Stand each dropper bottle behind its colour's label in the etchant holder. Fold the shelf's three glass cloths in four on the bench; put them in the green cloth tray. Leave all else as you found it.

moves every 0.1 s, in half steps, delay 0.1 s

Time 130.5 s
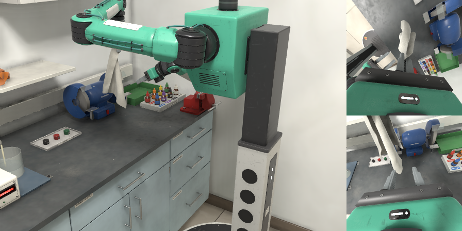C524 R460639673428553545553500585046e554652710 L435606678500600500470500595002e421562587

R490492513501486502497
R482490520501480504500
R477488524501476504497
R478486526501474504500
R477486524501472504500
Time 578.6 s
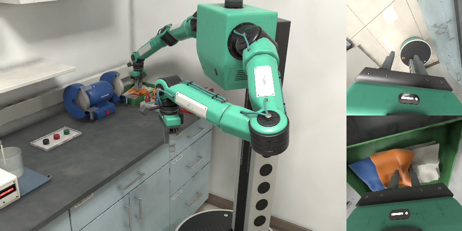C524 R443703826499600497556503583029e497602766 L497654530500600500473500596054e563607466

R511496511505500496512
R511494511505500496500
R510496509506500498500
R507496506504500499500
hold
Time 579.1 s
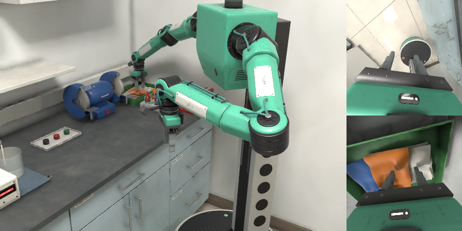C524 R446703829502600502556497583054e497601766 L497654530500600500473500596054e563607466

hold
hold
R502496495507500495500
R503494492513500490500
R504492490519500488500
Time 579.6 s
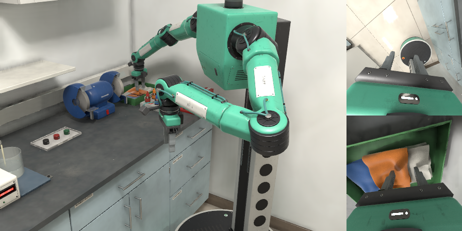C524 R446703829504600504556494583054e497601766 L497654530500600500473500596054e563607466

R504492488523500487500
R505494485519500488500
R504494483512500491500
R503496481
R507496480
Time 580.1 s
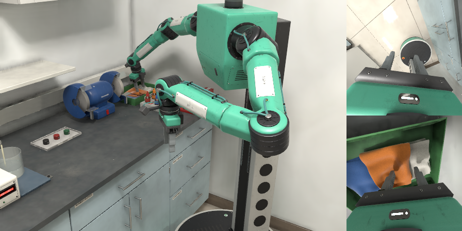C524 R446702826514597521554475580054e498593769 L497654530500600500473500596054e563607466

R506498478
R505498479
R505498479
R505498479
R503498480
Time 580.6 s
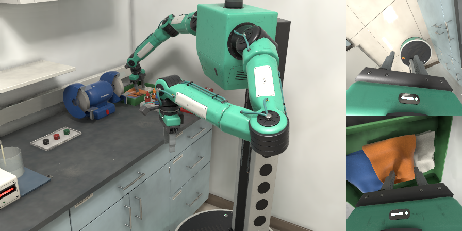C524 R447702821515597521554474580054e500589770 L497654530500600500473500596054e563607466

R503498480
R501498480
R501498480
R499496481
R500496483
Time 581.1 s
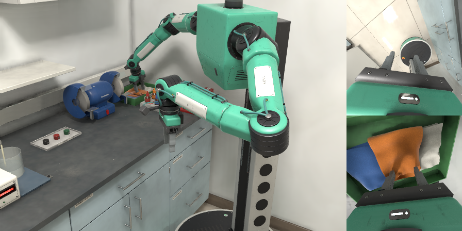C524 R447702815515597521554474580054e501587771 L497654530500600500473500596054e563607466

R500498485
R502498488
R502498495
hold
hold
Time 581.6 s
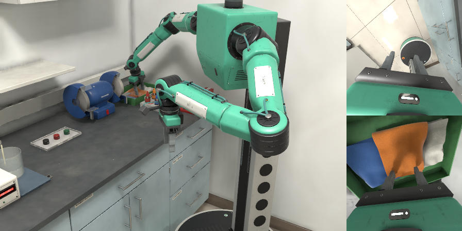C524 R447702812515597521554474580054e501586771 L497654530500600500473500596054e563607466

hold
R501490497
R501484497
R502476499
R504472500
R504464499499500503500
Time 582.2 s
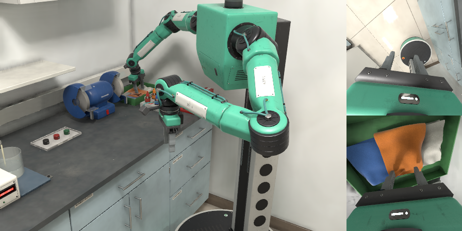C524 R447699812515597521554474580054e502584772 L497654530500600500473500596054e563607466

R501458497495500504500
R502448499490500506500
R502442499487500510500
R501440497487500510500
R501438497487500510500
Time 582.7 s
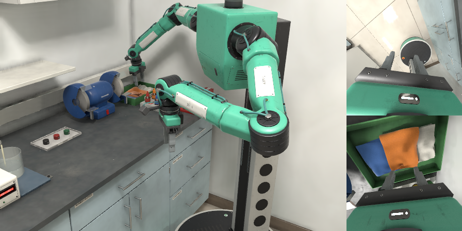C524 R447686812509599513556484582054e507574775 L497654530500600500473500596054e563607466

R501438497485500510500e530468510
R501440497485500510500
R501452497488500507500
R504468499493500505500
R502484499
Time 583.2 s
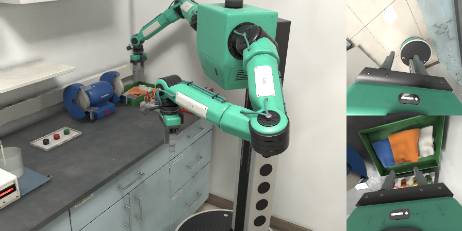C524 R447672812501600501556499583054e515565777 L498654530500600500473500596054e563607466

R502492499498500501500
hold
hold
R508490477500498500500
R515480455500494500500
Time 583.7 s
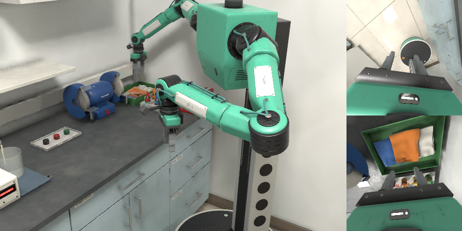C524 R447670811500600500556500583054e516564777 L497654530500600500473500596054e563607466

R521472434500492500500
R526468419500492500500
R527466412500490500500
R522468409500490500500
R518474409500490500500
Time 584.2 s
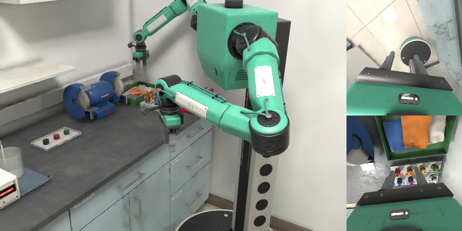C524 R452663791500600500549500587054e525553777 L498654530500600500473500596054e563607466

R512478407498488501500
R508480406498488501500
R504484406500488500500
R499488406499488498500
R497492405497488499500
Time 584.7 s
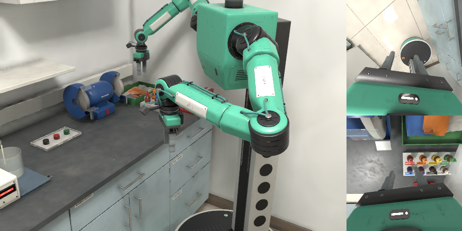C524 R454658765500600501539499592054e528547776 L498654530500600500473500596054e563607466

R496492403498488501500
R496492403500488500500
R495492405500488500500
R494492403498488501500
R496492403498488501500
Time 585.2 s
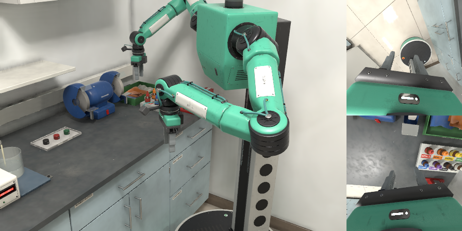C524 R452656738500600500528500596054e523552776 L497654530500600500473500596054e563607466

R497492405500488500500
R495492405500486500500
R495492405500486500500
R495492405500488500500
R495492405498488501500
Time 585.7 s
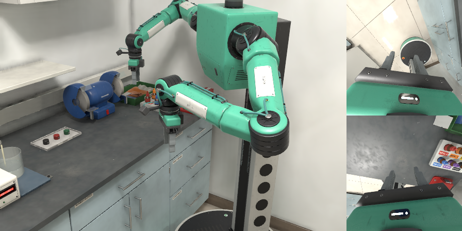C524 R450654712500600500516500599054e511566776 L497654530500600500473500596054e563607466

R495492405498488501500
R497492405500488500500
R497492405500488500500
R495492405500488500500e424572450
R495492405500488500500
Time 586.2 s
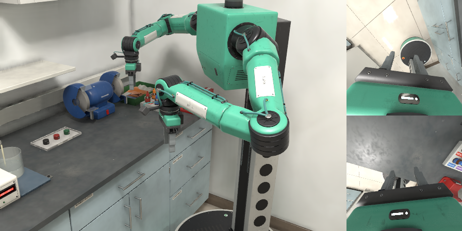C524 R449653685500600500504500600054e494588768 L497654530500600500473500596054e563607466

R495492407500488500500
R497494428500490500500
R498496451498494501500
R501498476498496501500
hold
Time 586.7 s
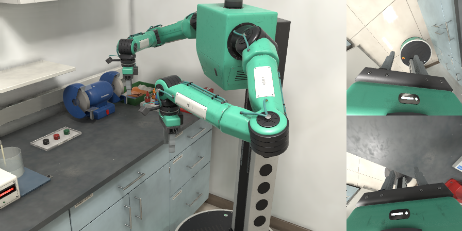C524 R447652665500600500496500600054e478602754 L497654530500600500473500596054e563607466

R503498501
hold
hold
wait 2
R501500504
hold
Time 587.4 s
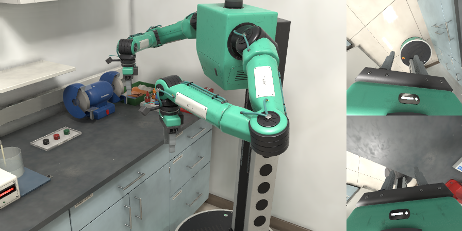C524 R447651665500600500495500600054e477602753 L498654530500600500473500596054e563607466

hold
hold
R502498499
hold
hold
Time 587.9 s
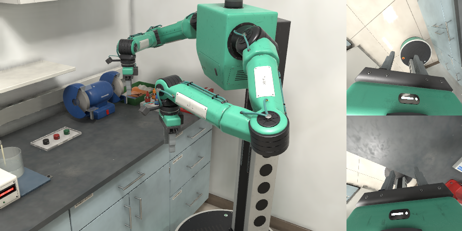C524 R447652665500600500495500600054e477602753 L498654530500600500473500596054e563607466

hold
hold
hold
hold
hold
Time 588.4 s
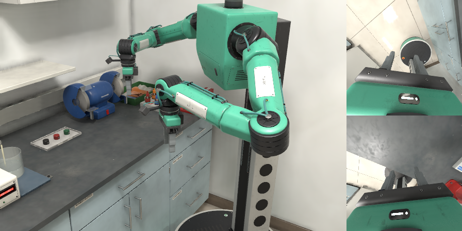C524 R447652665500600500495500600054e477602753 L497654530500600500473500596054e563607466

done
